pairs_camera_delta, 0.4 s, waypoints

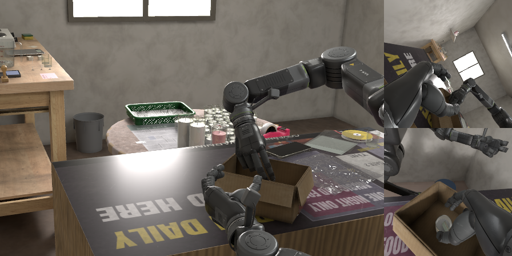R 200 115 1386, 41 88 22, -12 30 -95, 59, tips 15 10 124, 23 83 126, 6 83 126, -10 40 66, -21 39 60. L 92 98 1071, 42 -46 79, 91 16 -39, 63, tips 15 -7 124, 24 -86 126, 7 -86 126, -10 -40 66, -22 -39 60. Camera 618, 3 -95 -31

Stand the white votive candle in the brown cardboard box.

R: position x=-1 y=-79 z=-37 rotation rx=-0.1 ry=+0.0 rz=-0.2 thumb thumb_x=+0 thumb_y=+0 thumb_z=+0 index index_x=+0 index_y=+0 index_z=+0 middle middle_x=+0 middle_y=+0 middle_z=+0 ring ring_x=+0 ring_y=+1 ring_z=-1 little little_x=+0 little_y=+0 little_z=+0 | L: position x=+0 y=+0 z=+0 grip=+1 thumb thumb_x=+0 thumb_y=+0 thumb_z=+0 index index_x=+0 index_y=+0 index_z=+0 ring ring_x=+0 ring_y=-1 ring_z=+0 little little_x=+0 little_y=+0 little_z=+0
